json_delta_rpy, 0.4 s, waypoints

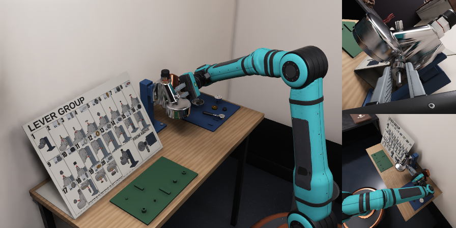R 659 209 169, -34 94 1, 42 15 89, 24. Base. Camera -399 919 906, 70 -45 -55, -55 -84 -1

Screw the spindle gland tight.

{"arm": {"position": {"x": 0.0, "y": 0.5, "z": -0.3}, "rotation": {"roll": -5.1, "pitch": 13.2, "yaw": -0.6}, "grip": 0.35}, "base": {"forward": -0.1, "left": 0.0, "turn_left": 0.0}}
